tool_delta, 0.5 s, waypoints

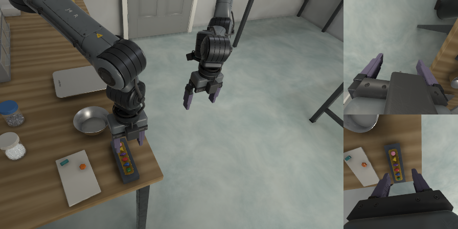R -63 554 370, 0 100 0, 90 0 43, 58. L 161 532 549, 0 100 0, -91 0 -42, 94. Camera 654, 9 74 67, 99 -12 0

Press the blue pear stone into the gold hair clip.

R506505488500500500536 L500500500
